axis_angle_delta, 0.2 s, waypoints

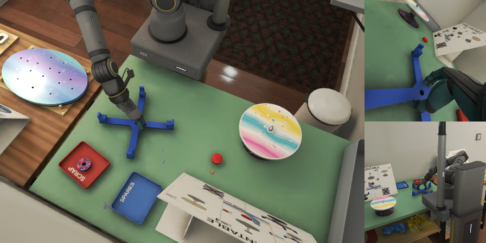R 415 55 21, 0 0 -100, 42 91 0, 43, tips 13 13 105, 17 68 105, 4 69 105. Base. Camera 759 361 851, -44 -18 -88, -42 91 3

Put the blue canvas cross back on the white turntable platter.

position: 0.0 0.0 9.0; rotation: -0.23 0.15 -0.96 0.8; gripper: 2.8; thumb: 0.3 3.0 -0.9; index: -0.1 -2.2 -0.5; middle: 0.0 -0.8 -0.1
base: 0.0 -0.1 0.0
